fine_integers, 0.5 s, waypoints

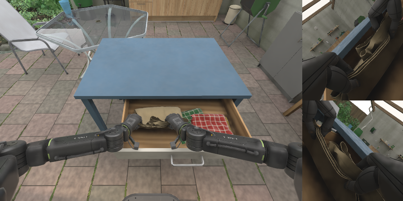R 470 -85 749, 34 17 -93, 84 40 38, 3, tips 14 29 105, 19 46 106, 1 43 106, -11 38 102, -24 40 92. L 468 58 749, 34 -16 -93, -84 39 -37, 0, tips 14 -32 104, 18 -43 106, 3 -42 107, -10 -38 102, -23 -50 91. Base. Head 0 50. Camera 130 0 1338, 64 0 -77, 0 -100 0
47027,-8461,74946,15496,24502,4848,270,1396,2916,10523,1853,4613,10648,105,4279,10580,-1053,3754,10168,-2354,4010,9170,46789,5846,74942,-15654,24401,-4749,0,1370,-3193,10442,1774,-4348,10591,270,-4209,10688,-1039,-3789,10199,-2307,-5040,9106,0,0,0,-2,8713

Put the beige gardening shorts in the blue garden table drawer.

45618,-8406,73237,15613,25246,3617,0,1685,6499,8622,1559,2478,9638,402,3260,10000,-971,3476,10017,-2344,4004,9168,45368,5860,73270,-15729,25208,-3650,0,1738,-6421,8628,1555,-2243,9540,461,-2907,9929,-1044,-3802,10203,-2254,-4997,9092,-4,-11,2,-32,8713
